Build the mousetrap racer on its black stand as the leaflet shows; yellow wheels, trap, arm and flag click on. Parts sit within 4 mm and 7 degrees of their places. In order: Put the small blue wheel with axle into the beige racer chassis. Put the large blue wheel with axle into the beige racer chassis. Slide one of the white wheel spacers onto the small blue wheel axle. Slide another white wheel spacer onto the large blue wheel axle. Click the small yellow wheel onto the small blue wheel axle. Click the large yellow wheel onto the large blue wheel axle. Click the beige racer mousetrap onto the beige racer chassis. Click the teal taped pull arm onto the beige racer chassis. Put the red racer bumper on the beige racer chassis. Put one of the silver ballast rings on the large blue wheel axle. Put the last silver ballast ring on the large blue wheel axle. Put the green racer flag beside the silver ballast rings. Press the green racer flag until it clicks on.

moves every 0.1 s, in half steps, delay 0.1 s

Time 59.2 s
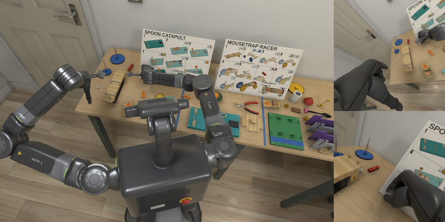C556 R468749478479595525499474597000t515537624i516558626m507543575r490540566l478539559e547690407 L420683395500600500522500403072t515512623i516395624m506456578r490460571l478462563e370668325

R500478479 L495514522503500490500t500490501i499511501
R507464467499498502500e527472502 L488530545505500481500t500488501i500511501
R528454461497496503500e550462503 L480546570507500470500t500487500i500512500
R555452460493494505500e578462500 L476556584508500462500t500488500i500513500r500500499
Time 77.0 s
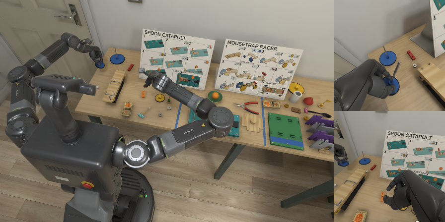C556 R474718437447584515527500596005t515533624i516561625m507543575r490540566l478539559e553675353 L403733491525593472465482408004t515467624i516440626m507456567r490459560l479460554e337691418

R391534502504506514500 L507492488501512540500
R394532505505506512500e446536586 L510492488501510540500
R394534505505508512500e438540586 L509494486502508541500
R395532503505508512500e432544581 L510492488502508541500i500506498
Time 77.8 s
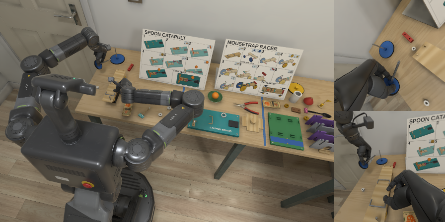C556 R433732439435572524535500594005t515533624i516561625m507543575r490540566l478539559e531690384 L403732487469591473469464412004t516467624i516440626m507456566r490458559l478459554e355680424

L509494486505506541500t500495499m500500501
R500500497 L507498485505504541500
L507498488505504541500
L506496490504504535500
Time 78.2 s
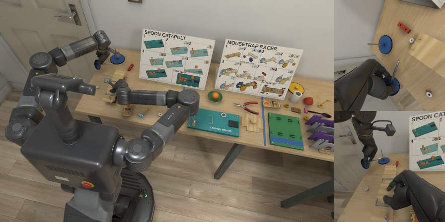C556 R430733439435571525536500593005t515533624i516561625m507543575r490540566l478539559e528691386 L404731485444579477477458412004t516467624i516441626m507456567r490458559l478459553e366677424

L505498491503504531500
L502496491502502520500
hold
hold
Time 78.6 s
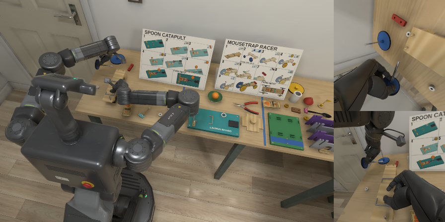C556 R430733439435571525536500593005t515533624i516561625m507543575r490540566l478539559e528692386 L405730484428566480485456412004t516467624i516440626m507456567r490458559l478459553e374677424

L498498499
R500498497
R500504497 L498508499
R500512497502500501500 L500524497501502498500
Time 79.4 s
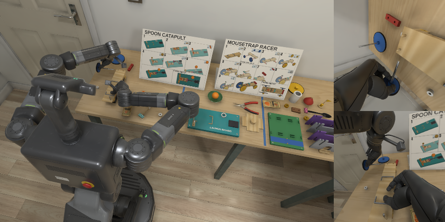C556 R430736439434571526536500593005t515533624i516561625m507543575r490540566l478539559e528695385 L405738484427566482481456412004t516467624i516440626m507456567r490458559l478459553e373681425

R500508497 L501542496501504498500e502520501
L508520496e513508500
Rt498499500 L512506495e514504499
Rt497499500i499500501 L514498496
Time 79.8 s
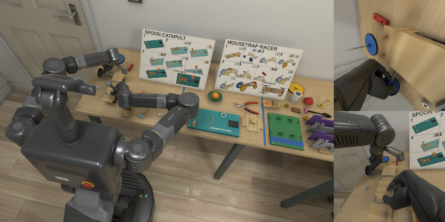C556 R430737439434571526536500593004t517533624i516561625m507543575r490540566l478539559e528696385 L405748484427567484479456413004t516467624i516440626m507456567r490458559l478459553e373685425

L509498495
L504496498
Rt497499500
hold
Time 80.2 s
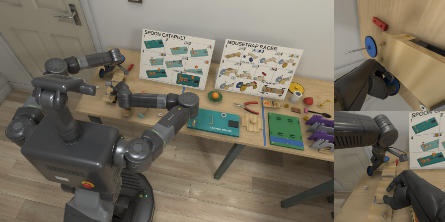C556 R430737439434570526536500593004t516533624i516560626m507543575r490540566l478539559e528696385 L407748483427567484479456413004t516467624i516440626m507456567r490458559l478459553e375685425

Rt496499500i499502500
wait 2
Ri499502500
Rt496498500
hold
Rt495498500
hold
Rt495498501i499502501
hold
L511498496
Rt494497500 L522498492
Ri499502500 L531498492
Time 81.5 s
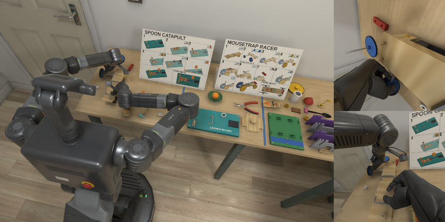C556 R430737439434570526536500593004t516533625i515561626m507543575r490540566l478539559e528696385 L407748483427567484479456413004t516467624i516440626m507456567r490458559l478459553e376685425

L531496492
L531496492
Rt494497500i499502500 L528496492
L518498494
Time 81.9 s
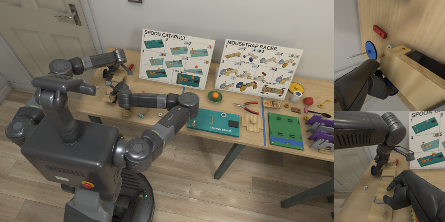C556 R430737439434570526536500593005t516533624i515562626m507544575r490540566l478539559e528696385 L414748482427567484479456413004t516467624i516440626m507456567r490458559l478459553e381686424

hold
hold
Rt493497500
hold
Rt493496500 Lt500498499i500503499
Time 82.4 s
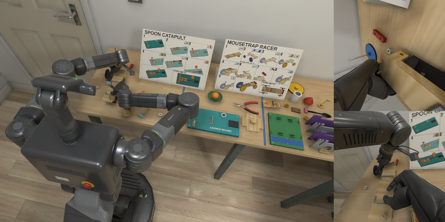C556 R430737439434570526536500593005t516533624i515562625m507544575r490540566l478539559e528696385 L416748482427567484479456413004t516467624i516440626m507456567r490458559l478459553e383686424

Lt499500500i500501500
Lt500501500i500499500
Ri499500500 Lt500502500i500498500
Li500497500
Lt500503500i499497500
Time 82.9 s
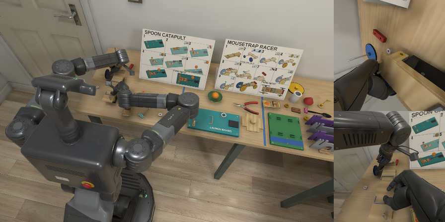C556 R430737439434570526536500593006t515532624i515562625m507544575r490540566l478539559e528696385 L416748482427567484479456413007t516469624i516439626m507456567r490458559l478459553e383686424

Rt493497501 Lt500505500i499493500m500500502r500500502l500500502
Lr500502503
Li500496499m500500502r500502504
Rt492496500i500499500 Lm500500502r500501504l500500502
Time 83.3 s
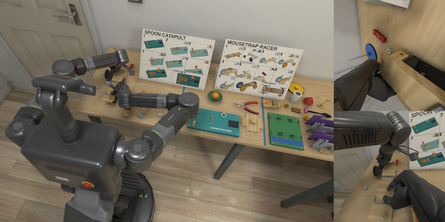C556 R430737439434570526536500593005t516533625i515562626m507544575r490540566l478539559e528696385 L416748482427567484479456413015t516474624i515433626m507456569r490459561l478459555e383686424

L501488498m500500502r500501503
L507472498500500497500m500500502
L508452496496496489500t500499500m500500502r500500502l500500502
L504436498492492478500i500501500m499500502l501502503
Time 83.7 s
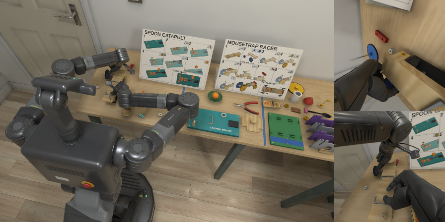C556 R430737439434570526536500593005t515532625i515561626m507543575r490540566l478539559e528696385 L417745482428568484479456413016t516474624i515432625m507456571r491460565l478459557e383685424

L492438501490490468500t500496500i500503500m499501503
L481458505493488462500
L472480505495486462500t499497500i499504500e430490506
L469492505495486462500t499497500i500504500
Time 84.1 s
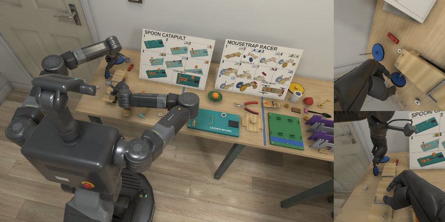C556 R430737439434570526536500593005t515532625i515561626m507543575r490540566l478539559e528696385 L416735482446581475475457413011t516471624i516434625m506457574r491460566l479461560e375681425

L469494505495486462500t499497500i500504500
L469494505495486462500t500498500
L468494504495484462500t501494498i501507498m500500498r500500498l500500498
L468496504495486462500t500501500i499500500m500499500r499500500l499500500
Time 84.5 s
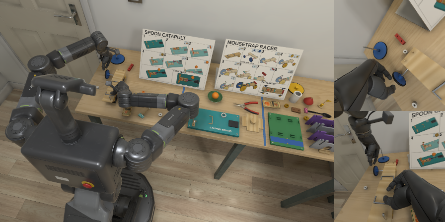C556 R430737439434570526536500593005t515532625i515561626m507543575r490540566l478539559e529696385 L411735483471591469473461412006t515468624i516438625m506457574r491460566l479461560e360681424

L468498504497486461500t500497499i500503499r500500499l500500499
L471498504497486461500t501495499i501505499m500500498r500499498l500499498
L475502502497484463500t500501501i500499501m500500501r500500501l501500501
L480512502500484463500t500501501i500499501r500500501l500500501
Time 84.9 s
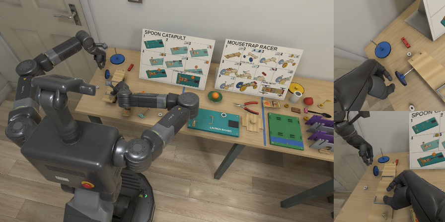C556 R430737439434570526536500593005t515532625i515561626m507543575r490540566l478539559e529696385 L406735484499594465472467410000t516464623i516443624m506456573r490459564l479460558e346686422

L488522498501482464500t499504501i499495501e446532478
L493530496502482463500e447534476
L498536496504482464500
Rt493496499 L502542494503482466500
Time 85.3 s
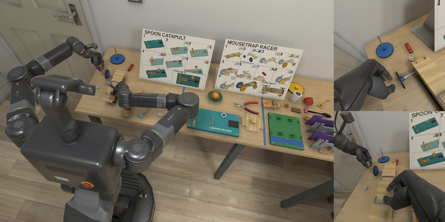C556 R430737439434570526536500593005t515532625i515561626m507543575r490540566l478539559e529695385 L405740484527591468476474406005t515467624i516439625m506456575r490460566l478461559e335692417

L508538494502484473500
L516528493
L525516492501498496500t500500501
L533508491
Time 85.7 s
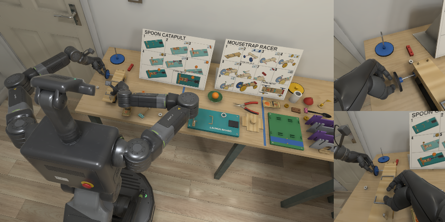C556 R430737439434571526536500593005t514532623i515561626m507543575r490540566l478539559e528696385 L407747483543586473481479404005t515467624i516439625m506456575r490460566l478461559e329699413

Rt494497501 L535500490
L535498490
L533498491
L531498492
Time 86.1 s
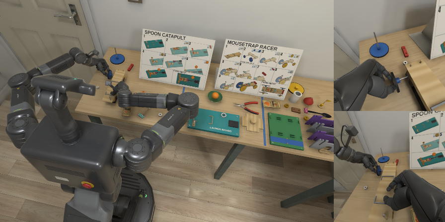C556 R430737439434570526536500593005t515532624i515561626m507544575r490540566l478539559e528696385 L414747482543586472480479404005t515467625i516439625m506456575r490460566l478461559e332700415

Rt494496501 L524496494
L518496494
L511498496
R500506497 L505498497
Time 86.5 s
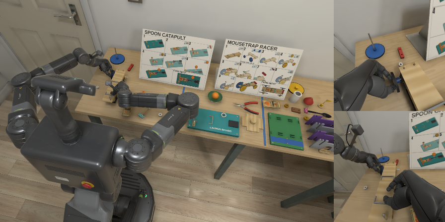C556 R430737439434570526536500593005t515532624i515561626m507544575r490540566l478539559e528696385 L418747481543586472480479404005t515467625i516439625m506456575r490460566l478461559e335700416

hold
hold
hold
R504494495 L486494501
R508478494 L472488505
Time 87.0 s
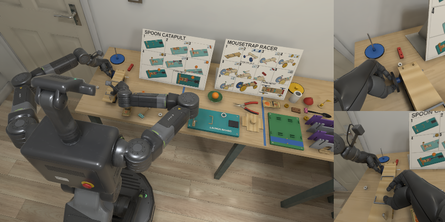C556 R430737439434570526536500593005t515532625i515561626m507544575r490540566l478539559e528695385 L418747481543586472480479404005t515467625i516439625m506456575r490460566l478461559e335700416

R512456495t495497500e514468493 L471466507
R515442494t502501500e515458492 L480444502
R515446494t505503500e515462492 L490440499
R512462495t505503500e511474493 L494458498
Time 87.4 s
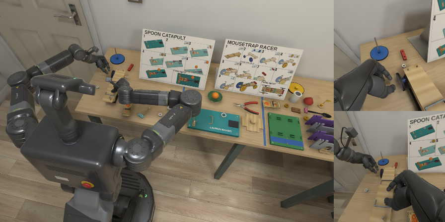C556 R432729438434571526537500593008t510529625i515561626m507543575r490540566l478539559e531690384 L413740482543586473480479404005t515467625i516439625m506456575r490460566l478461559e332698415

R507478498 L498476499
hold
hold
hold
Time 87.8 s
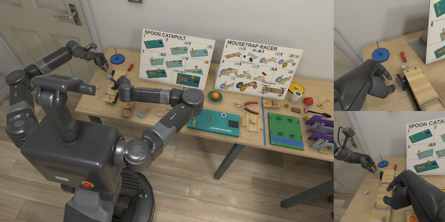C556 R433725438434571526536500593006t514532625i515561626m507543575r490540566l478539559e532687383 L413736482543586472480479404005t515467625i516439625m506456575r490460566l478461559e332696415

hold
hold
L501498498
hold
hold
L503498497
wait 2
R518492497500498497500 L497494513504488495500t500503499i499497500
R541488495498498496500 L494488529508478491500t500508499i499492500
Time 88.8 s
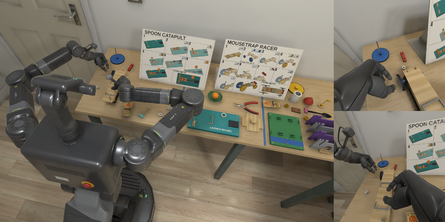C556 R433725438434571526536500593006t514532625i515561626m507543575r490540566l478539559e532687383 L413736482543586473481479404005t515467625i516439625m506456575r490460566l478461559e332696415

R569480495498496493500 L492484540509468486500t500508500e494496498
R587476492496494489500 L494484545510466485500
R602470494496494486500e563456422 L493484549510462485500
R603470493495494488500e554460420 L491484548512464486500
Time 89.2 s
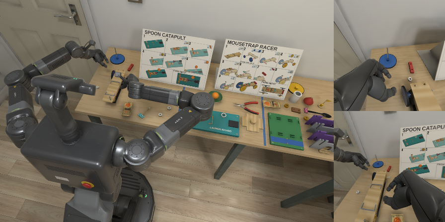C556 R448722437438575522533500594006t514532625i515561626m507543575r490540566l478539559e541682375 L412734491555583489500486401016t515475624i515431625m506456575r490460566l478461559e331695415

R603470493496494489500e550464416 L493484546512464486500
R605472494496492486500 L494486547512464486500
R603472493496492486500 L495486546513462488500
R605470494496492486500 L494486547514462486500
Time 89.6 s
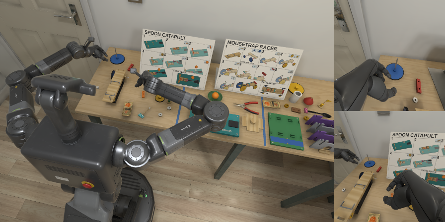C556 R469716436444581517529499596006t514532625i515561626m507543575r490540566l478539559e551675358 L410731502563577509524493403017t515476625i515431625m506456575r490460566l478461559e332696415

R603470493496494486500 L494484547514462486500
R603472493496494486500 L494484545513464488500
R605472494496494486500 L495486540513466490500
R603472493496492486500e514498452 L496490533511472493500
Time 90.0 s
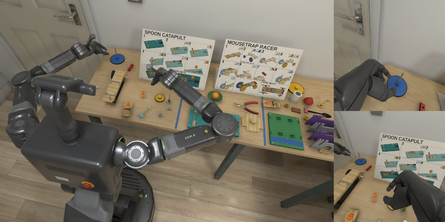C556 R490711435451586513525500597006t514532625i515561626m507543575r490540566l478539559e556674344 L409728512564570532547498412017t515476625i515431625m506456575r490460566l478461559e336699417

R600472493496492486500e509498461 L497492519507482495500
R592474494498494487500e506500468 L498496506
R572480495499496489500e502502479
R551484496499496492500 L498498499
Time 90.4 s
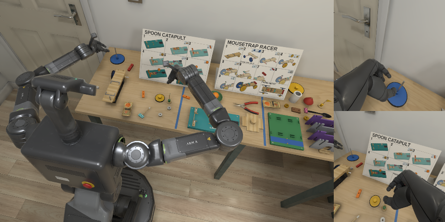C556 R510707435457590509521500598006t514532625i515561626m507543575r490540566l478539559e559675336 L409727516562567542556500417017t515476625i515431625m506456575r490460566l478461559e339701418

R525490498
hold
hold
hold
hold
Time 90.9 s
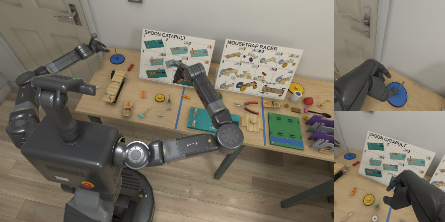C556 R515705434460591508519500598006t514532625i515561626m507543575r490540566l478539559e559675334 L409727516562567542556500417017t515476625i515431625m506456575r490460566l478461559e339700418

hold
L496498499
R496496499
L496498499
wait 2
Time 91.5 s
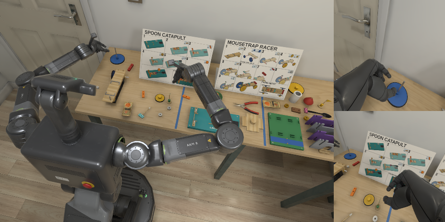C556 R514705435460591508519500598006t514532625i515561626m507543575r490540566l478539559e559675334 L409727516562567542556500417017t515476625i515431625m506456575r490460566l478461559e339700418

hold
L505512504
L514528509
L524552515
L533564520e546524510
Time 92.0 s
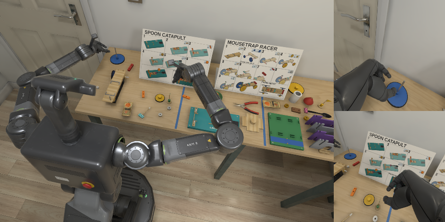C556 R514705434460591508519500598006t514532625i515561626m507543575r490540566l478539559e559675334 L410729517561567542556500417017t515476625i515431625m506456575r490460566l478461559e341702418

L536572522e556526511
L538572524e563526509
L531560519
L521546512
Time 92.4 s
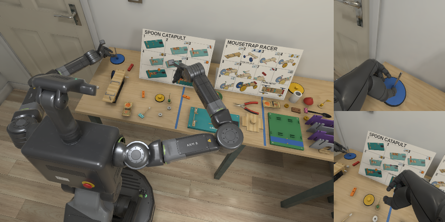C556 R515705435460591508519500598006t514532625i515561626m507543575r490540566l478539559e559675334 L417743522562567541556500417017t515476625i515431625m506456575r490460566l478461559e351707420

L510532506
R497498497 L502524501
L498512499
L497504497
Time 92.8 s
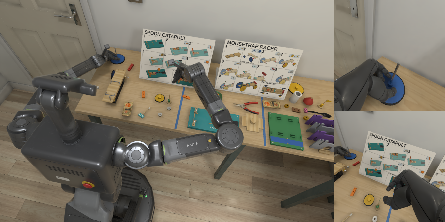C556 R515705435460591508519500598006t514532625i515561626m507543575r490540566l478539559e559675334 L420752524562567541556500417017t515476625i515431625m506456575r490460566l478461559e358710420

hold
hold
L498498499t500494500i500504500
hold
Lt500494500
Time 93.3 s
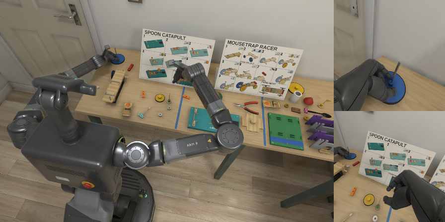C556 R515705434460591508519500598006t514532625i515561626m507543575r490540566l478539559e559675334 L420752524562567542556500417016t515475625i515432625m506456575r490460566l478461559e358711420

Lt499495500i500504500
Lt499495500i500504500
Lt499495499i500504500
Lt500495499i501504500
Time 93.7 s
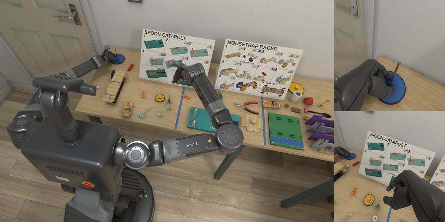C556 R515705434460591508519500598006t514532625i515561626m507543575r490540566l478539559e559675334 L420752524562567542556500417007t515468625i515436625m506456574r490460566l478461559e358711420

Lt500499500
Lt500496499i500504499m500500499
Lt501492497i501508497m500500497r500500497l501500498
Lt501489497i501509497
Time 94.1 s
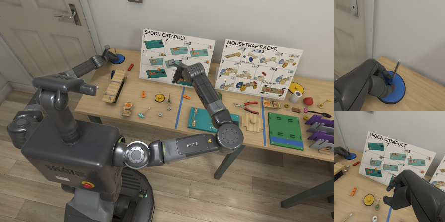C556 R515705434460591508519500598006t514532625i515561626m507543575r490540566l478539559e559675334 L420752524561567542556500417004t515466625i516438626m506456574r490460566l478461559e358711420

Lt501489497i502510497m500500497l501499497
L498488499t501489497m500500497r500500497
L498470499m500500497l500500498
L498446499m500500497r500500497l500500498
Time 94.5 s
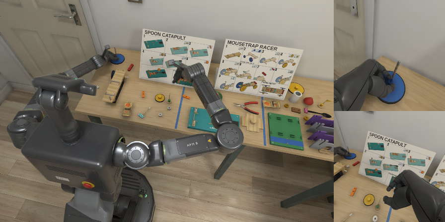C556 R515705435460591508519500598006t514532625i515561626m507543575r490540566l478539559e559675334 L420752524561567542556500417002t515465624i516439625m506456571r490460563l479460556e358711420

L497426497i501511497m500500497r500500497l500500498
L497424497m500500497l500499498e485462508
L496434499m500500497r500499497l500499498e491464508
L498458499
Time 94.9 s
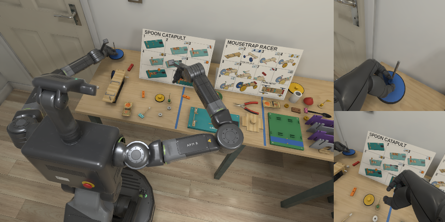C556 R515705434460591508519500598006t514532625i515561626m507543575r490540566l478539559e559675334 L420740524561567542556500417002t515465624i516439625m506456567r490460559l479460554e355706421

L498480499t501489496m500500497l500499498
Lr499499499
hold
hold
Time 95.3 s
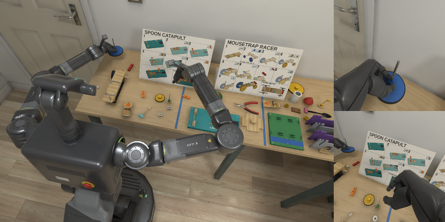C556 R515705434460591508519500598006t514532625i515561626m507543575r490540566l478539559e559675334 L420735524561567542556500417002t515465624i516439625m506456564r490459557l478459552e355703422

R479504506 L495478491498504506500t501489497m500499499r500499499
R459510518 L493456481494510513500
R432520531499500502500 L489430473489514522500
R414528540500500503500e483484567 L488422464485516527500
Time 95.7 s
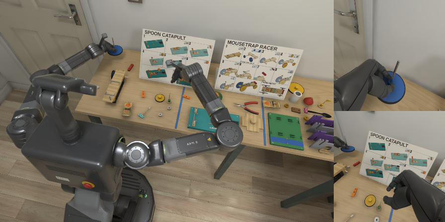C556 R511707436460591508519500598006t514532625i515561626m507543575r490540566l478539559e558675337 L420731523560570539554501416003t515465624i516439625m506455563r490458556l478458551e353700422

R403532544502500504500e476484579 L488412461484516531500
R402532545502500504500e470488582 L488412458484518531500
R400534547502500504500e465498588 L487420453486518532500
R399532548502500504500e459498589 L487424447486518532500e497438497
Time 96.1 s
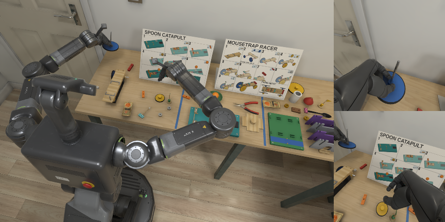C556 R493713445458590508519500598006t514532625i515561626m507543575r490540566l478539559e554672351 L417716515548584525544502410003t515465624i516439625m506455563r490458556l478458551e351688423

R400534547e453502586 L483444439487518534500e491446495
R400530547502500504500e445502587 L482448435490518533500
R400536544502502504500 L479470425490518536500
R400532547502502504500 L479476419492516535500
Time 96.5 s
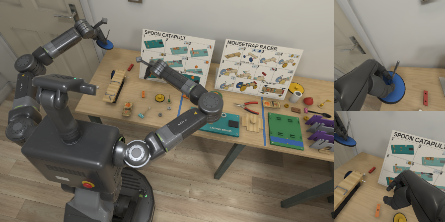C556 R474720454455589508519501598006t514532625i515561626m507543575r490540566l478539559e545672368 L414704503530595513532503405003t515465624i516439625m506455563r490458556l478458551e348677422

R403534547502500504500 L477488415493516533500
R403532547502500504500e428520573 L478494411494516535500
R403532547502500504500e424520569 L476496407493518536500
R410530542502502504500e423518561 L476498407493518536500
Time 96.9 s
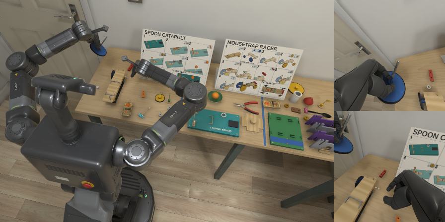C556 R454727464453588509519501598006t514532625i515561626m507543575r490540566l478539559e531676383 L409702487507600506520504402003t515465624i516439625m506455563r490458556l478458551e343672420

R428524533e440524543 L476498407494518535500
R449514523e454518529 L479498407494516535500
R475508511502500501500e478514513 L481504408494516535500
R493500502e491502505 L483508412496516536500e495470491
